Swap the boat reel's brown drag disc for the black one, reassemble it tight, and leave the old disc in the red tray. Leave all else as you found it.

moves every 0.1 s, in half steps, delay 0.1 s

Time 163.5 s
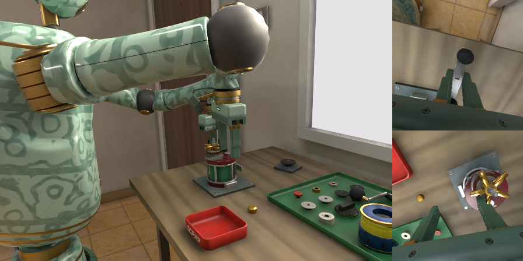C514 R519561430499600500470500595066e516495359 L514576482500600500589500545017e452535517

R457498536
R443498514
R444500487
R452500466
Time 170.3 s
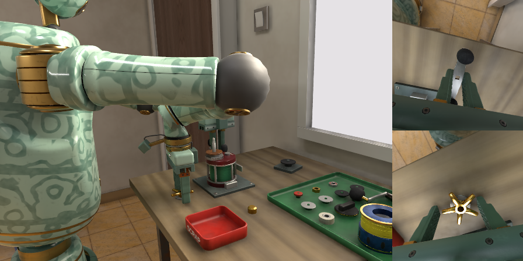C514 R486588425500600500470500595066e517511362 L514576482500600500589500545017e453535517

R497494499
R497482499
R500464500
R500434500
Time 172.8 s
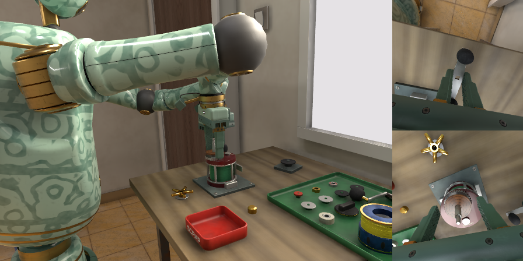C514 R510565440500600500470500595066e517496369 L514576482500600500589500545017e453535517

hold
hold
R499498498500500500460
R499498498500500500490
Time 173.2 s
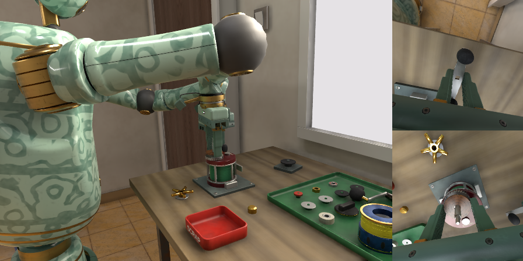C514 R510565440500600500470500595044e517496369 L514576482500600500589500545017e453535517

R499500498500500500490
R499500498500500500490
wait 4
R497478499
R497458499
R499448498
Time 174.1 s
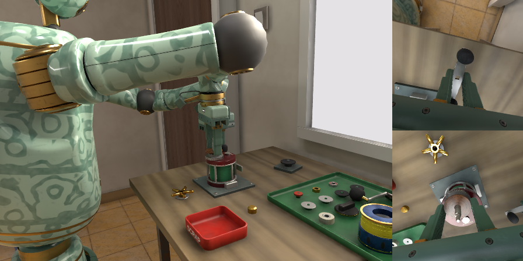C514 R509562440499600500470500595044e517495369 L514576482500600500589500545017e452535517

R499450498
R500448500
R498452496
R497470484
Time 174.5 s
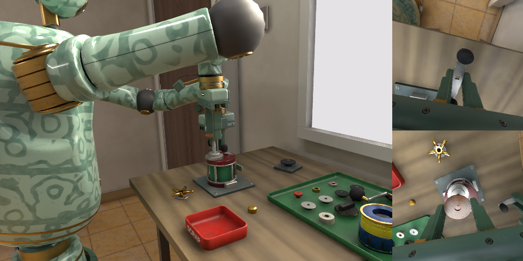C514 R510551440500600500470500595044e516489368 L514576482500600500589500545017e453535517

R495488463
R494498433
R494500407
R492500392
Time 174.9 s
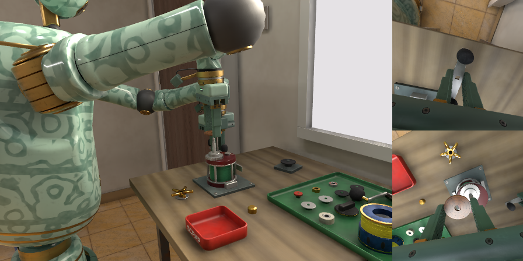C514 R509549430500600500470500595044e515488360 L514576482500600499589500545017e453535517

R489500391
R491502390
R491508390
R492520392
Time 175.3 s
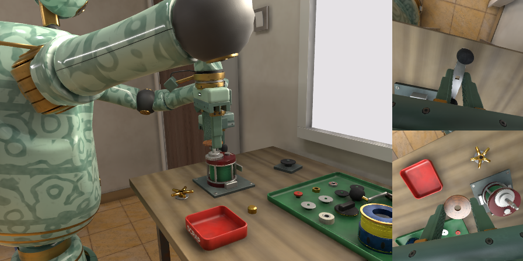C514 R507549407500600501470499595044e507490337 L514576482500600500589500545017e452535517

R492536397
R492558412
R495576428
R496590451
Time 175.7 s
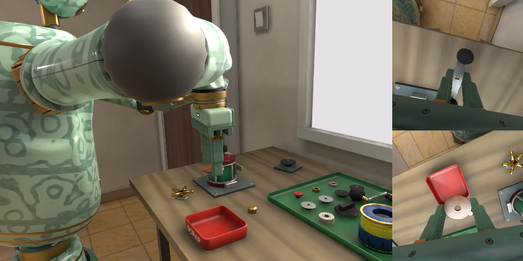C514 R506559388499600501470499595044e492499318 L514576482500600500589500545017e452535517

R499594472499500498500
R499576487
R500550496
R499524498
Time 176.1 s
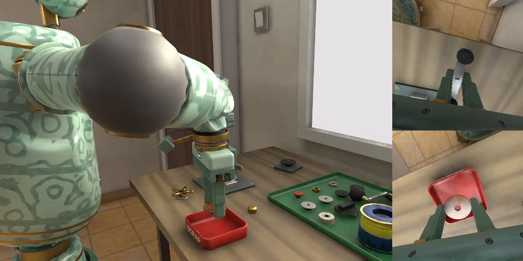C514 R506576382499600500470500595044e488505314 L514576482500600500589500545017e452535517

hold
hold
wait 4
R499498503
hold
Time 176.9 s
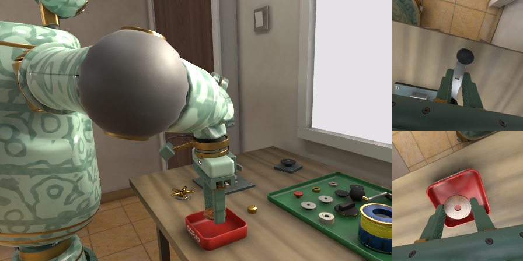C514 R506578382500600500470500595044e488505314 L514576482500600500589500545017e453535517

hold
hold
R499508503
R498518505
